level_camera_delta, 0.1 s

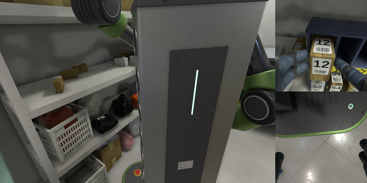R 316 669 520, 0 100 0, -11 0 99, 126, tips 0 -75 146, 12 74 147, -12 74 147. L 76 89 1277, -75 34 57, 61 0 80, 44, tips 0 31 145, 12 -31 147, -12 -30 147. Base. Camera 1114, -2 41 91, 100 6 0

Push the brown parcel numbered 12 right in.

R500500500500500500500 L521500484500500500501t500500500i500500500m500500500 B500500500
